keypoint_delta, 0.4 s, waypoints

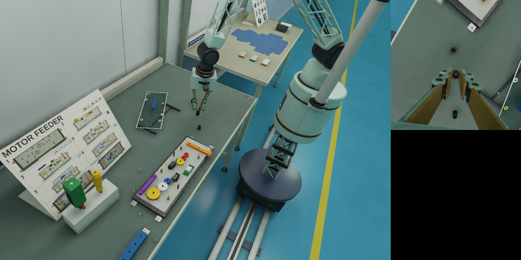R 123 825 1040, 0 100 2, -100 0 -1, 18. Base. Camera 1705, 9 68 73, 99 -13 0

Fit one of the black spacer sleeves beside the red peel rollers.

R456499360495499495504499495 B500500500
